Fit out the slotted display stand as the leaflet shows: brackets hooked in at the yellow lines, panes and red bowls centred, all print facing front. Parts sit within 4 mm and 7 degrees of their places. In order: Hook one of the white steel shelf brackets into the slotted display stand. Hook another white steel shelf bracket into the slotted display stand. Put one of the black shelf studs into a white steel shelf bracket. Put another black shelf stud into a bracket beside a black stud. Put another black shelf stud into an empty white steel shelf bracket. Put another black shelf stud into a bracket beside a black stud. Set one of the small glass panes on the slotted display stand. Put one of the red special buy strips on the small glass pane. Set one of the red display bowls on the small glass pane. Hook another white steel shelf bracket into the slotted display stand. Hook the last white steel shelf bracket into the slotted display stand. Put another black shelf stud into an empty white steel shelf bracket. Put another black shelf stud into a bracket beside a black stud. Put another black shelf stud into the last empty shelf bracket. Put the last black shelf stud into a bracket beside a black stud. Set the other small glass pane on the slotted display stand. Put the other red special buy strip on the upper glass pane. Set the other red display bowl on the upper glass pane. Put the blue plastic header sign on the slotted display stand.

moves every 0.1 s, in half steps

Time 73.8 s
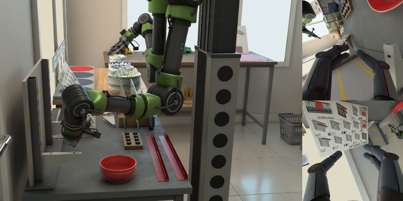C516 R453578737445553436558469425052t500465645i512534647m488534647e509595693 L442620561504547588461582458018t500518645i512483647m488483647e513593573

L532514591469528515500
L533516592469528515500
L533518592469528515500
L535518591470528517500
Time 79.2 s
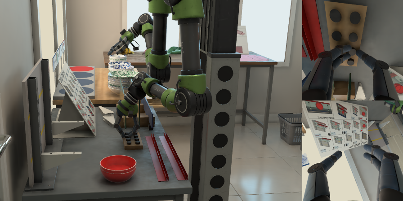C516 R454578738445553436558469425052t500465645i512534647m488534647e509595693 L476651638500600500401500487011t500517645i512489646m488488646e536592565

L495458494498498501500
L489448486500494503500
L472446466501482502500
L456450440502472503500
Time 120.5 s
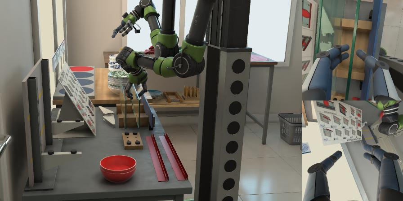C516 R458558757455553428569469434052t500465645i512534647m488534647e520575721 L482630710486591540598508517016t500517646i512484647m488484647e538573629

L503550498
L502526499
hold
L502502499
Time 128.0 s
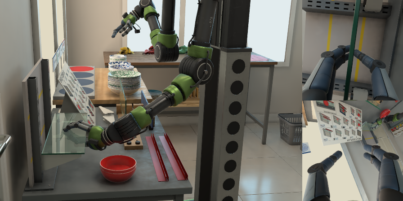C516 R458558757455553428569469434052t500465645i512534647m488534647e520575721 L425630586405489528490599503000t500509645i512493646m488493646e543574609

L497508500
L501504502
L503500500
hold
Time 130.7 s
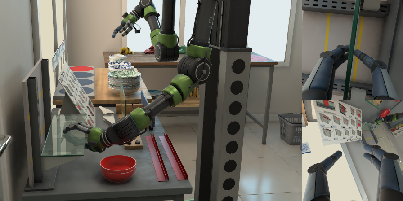C516 R458558757455553428569469434052t500465645i512534647m488534647e520575721 L424631586405489528490599503004t500512645i512491646m488491647e541574608

Lt500506500i500494500m500492500
Lt500507500i500492500m500491499
Lt500505500
Lm500497500
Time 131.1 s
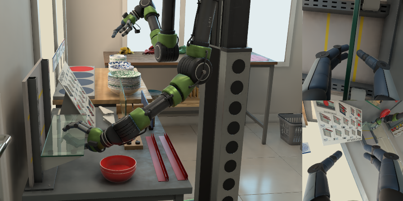C516 R458558757455553428569469434052t500465645i512534647m488534647e520575721 L424632586405489528490599503018t500518645i512483646m488483646e541574608

hold
R501504492502498499500t500506500i500493500m500493500 L508498501
R498514474504492495500t500512500i500488500m500488500 L528498504
R494530448507484490500t500512500i500488500m500488500 L556500506
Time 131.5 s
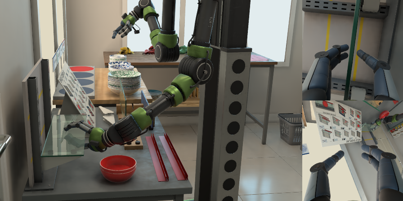C516 R457560754458555428570469436037t500473645i512526647m488526647e520575720 L427631586405490528490599503019t500519645i512482646m488482647e543574609

R488544420514476485500t500506499i500495499m500495499 L587500510
R487558398519470481500t500501500i500498500m500498500 L602496510
R487562388519466479500t500505499i500496499m500496499 L596492509500502503500
R489564384521464477500t500513496i500489497m500489497 L576480501498504507500
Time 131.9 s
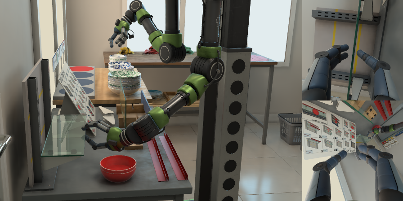C516 R455570737479566428577466446025t500479645i512521646m488521646e526574713 L443631588405489529490599503019t500519645i512482646m488482647e555575617

R492564382522464479500t500500501i500499500m500499500 L549460489494506512500
R495562379523466481500 L528434474491510519500
R503558376524468482500t500494502 L512412459488516524500
R512552374525468484500 L501394447486518528500
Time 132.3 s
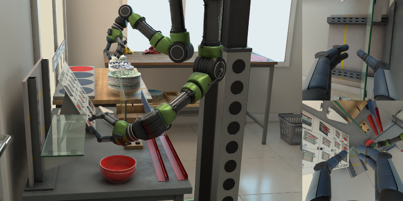C516 R455582715503577436583463458025t500478645i512520646m488520646e537573712 L448619583409481536479598498019t500519645i512482646m488482647e557574620

R523548373526470488500 L493388440485520531500
R534548378527472493500 L492386442485520531500
R548548383525474497500 L489384441485520531500
R557552388523476501500 L490384443485520531500
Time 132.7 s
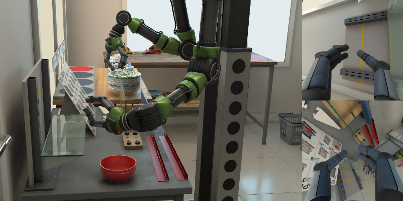C516 R462591694517586452588465467026t500478645i512521646m488521646e546571722 L446599573418469548461592493019t500519645i512482646m488482647e551575613

R568554393520476503500 L490384443485520531500
R572556399516476505500 L490386443484520532500
R576558401516478508500 L490384443483520530500
R578560403514478509500 L488386444484520529500
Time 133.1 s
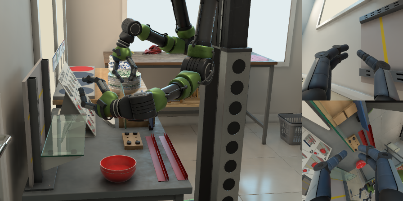C516 R474601676520592465593471476026t500478645i512521646m488521646e548569738 L445578563431461561444582490019t500519645i512482646m488482647e543573602

R580560403514478509500 L490386446486520528500
R580562406514478509500 L490398450486518525500
R580564406514478509500 L493416460488514521500
R580566406513480511500 L498442474492510516500
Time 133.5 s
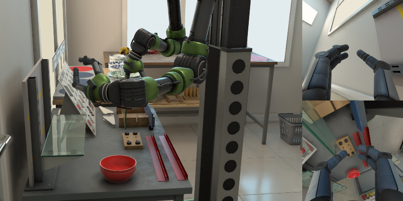C516 R488612660518596477597479487026t500478645i512521646m488521646e535570747 L443562554444457571432573490019t500519645i512482646m488482647e535569589

R580566406513480511500 L501468487
R580566409512480513500
R581568411512480513500
R582568412512480513500
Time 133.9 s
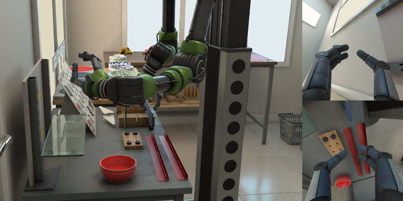C516 R502625644512598487599488498026t500478645i512521646m488521646e522573738 L443559553446457572430571490019t500519645i512482646m488482647e534568587

R584568411512482513500
R583568414512482513500
R581570415512482513500
R576568424511484512500
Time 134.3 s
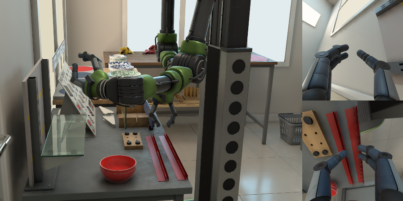C516 R516637629504600496600496508026t500478645i512521646m488521646e520575720 L443559553446457572430571490019t500519645i512482646m488482647e534568587

R560564440509486508500
R543558461505490506500
R524550482
R511538494
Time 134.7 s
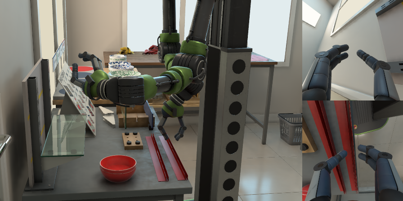C516 R523648622500600500599500513026t500478645i512521646m488521646e523574707 L443559553446457572430571490019t500519645i512482646m488482647e534568587

R503522500500500500500
hold
hold
hold
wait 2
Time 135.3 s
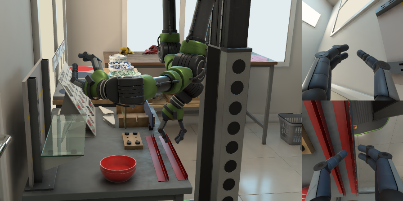C516 R523649622500600500599500513026t500478645i512521646m488521646e523573706 L443559553446457572430571490019t500519645i512482646m488482647e534568587

R501498504 L501496504
R499500506 L502496506
hold
R501500504
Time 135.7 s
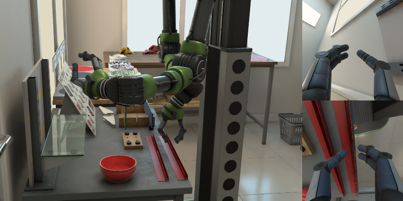C516 R523650622500600500599500513026t500478645i512521646m488521646e523574707 L443559554446457572430571490019t500519645i512482646m488482647e534568587

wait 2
R501498502
Lt500505502i500495502m500495502
Lt500520505i500480505m500480504
Lt500538505i500460504m500463504
Lt500547499i500455499m500458499
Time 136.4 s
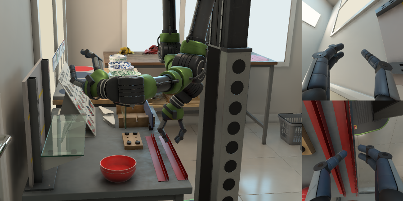C516 R523649622500600500599500513026t500478645i512521646m488521646e523574707 L443559554446457572430571490057t500538650i512463651m488464651e534568587

Lt500536496i500466496m500463496
Lt500521495i500479495m500477495
Lm500488497
hold
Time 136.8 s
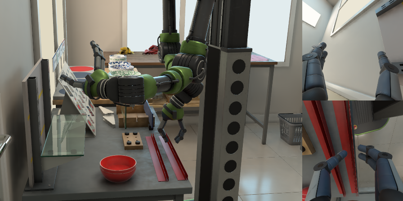C516 R523649622500600500599500513026t500478645i512521646m488521646e523574707 L443559554446457572430571490126t500574646i512428647m488428647e534568587

Lt500500499i500500499m500501499
R501510502 Lt500491500i500510500m500510500
R503524500 Lt500489500i500512500m500512500
R502532499 Lt500489500i500511500m500511500
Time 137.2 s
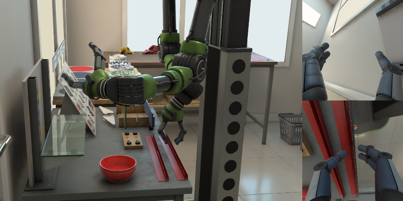C516 R523652622500600500599500513026t500478645i512521646m488521646e523573706 L443559554446457572430571490111t500565646i512438647m488437647e534568587

R503530500 Lt500490500i500511500m500511500
R501520502 Lt500490500i500511500m500511500
R501510502 Lt500490500i500511500m500511500
Lt500490499i500511499m500511499
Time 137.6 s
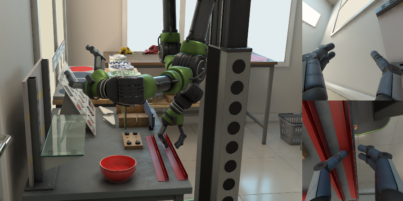C516 R523655622500600500599500513025t500478645i512521646m488521646e523573705 L443559554446457572430571490086t500553646i512450647m488450647e534568587

Rt500501500i500499500m500499500 Lt500490498i500511494m500511494
R501500502500498500500t500504500i500496500m500496500 Lt500489494i500512490m500512490
Lt500487487i500513485m500513485
Rt500504500i500496500m500496500 L501498502t500487486i500504493m500504493
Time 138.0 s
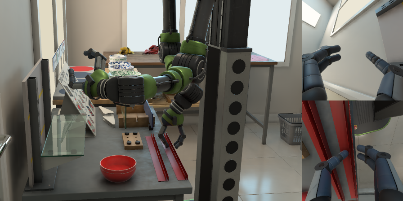C516 R523655622500600500599500514019t500481645i512518646m488518646e523573705 L443559554446457572430571490054t500538637i512467634m488467634e534568587

Rt500504500i500496500m500496500 Lt500496493i500503494m500503494
Rt500504500i500496500m500496500 Lt500497495i500502497m500502497
Rt500504500i500496500m500496500 Lt500499500i500503498m500503498
Rt500504500i500496500m500496500 Lt500500499i500500499m500500499
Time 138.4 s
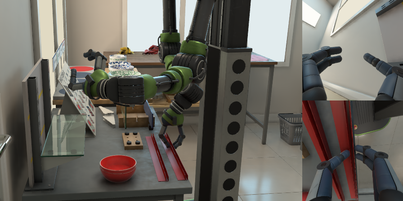C516 R523655622500600500599500514011t500486645i512513646m488513646e523573705 L443559553446457572430571490047t500533631i512469631m488469631e534568587

Rt500504500i500496500m500496500 Lt500499499i500500499m500500499
Rt500504500i500496500m500496500
Rt500501500i500499500m500499500
Rt500508496i500494497m500494497
Rt500515492i500488494m500488494 Li500500501m500500501
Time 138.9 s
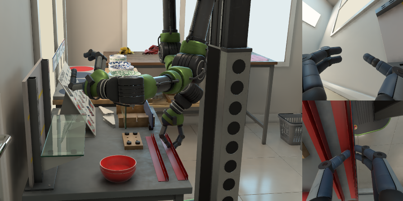C516 R523655622500600500599500514006t500488645i512511646m488511646e523573705 L443559553446457572430571490046t500532630i512469630m488469630e534568587

Rt500519490i500484493m500485493
R501500502
hold
hold
R501480502
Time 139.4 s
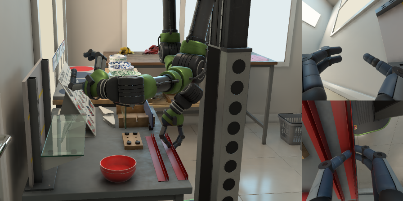C516 R523655622500600501599500514004t500489644i512511646m488510646e523573705 L443559553446457572430571490046t500532630i512469631m488469631e534568587

R500458500
R492434499495502496500
R479420498491504492500
R458410496483506483500
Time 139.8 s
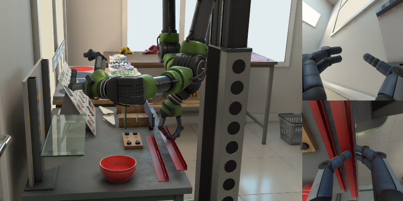C516 R521644621503600497599497513004t500489644i512510646m488511646e522574708 L443559553446457572430571490046t500532630i512469631m488469631e534568587

R438404494477508475500
R422406495471508471500
R416408500469508471500
R415410506467506472500
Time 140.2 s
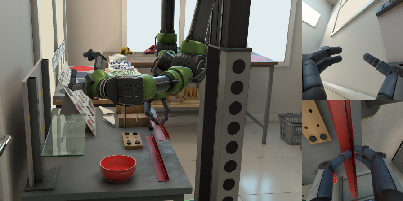C516 R508628620520596480598482510004t500489644i512510646m488510646e520575718 L443559553446457572430571490046t500532630i512469631m488469631e534568587

R415410513467506472500
R417410516464506472500
R421408518464504472500
R430402512464500475500
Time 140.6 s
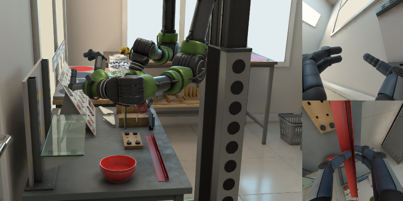C516 R493611622536585460593466513004t500489644i512510646m488510646e521575725 L443559553446457572430571490046t500532630i512469631m488469631e534568587

R438396504463496477500
R444394494462494478500
R446394488462492478500
R441396477465492476500
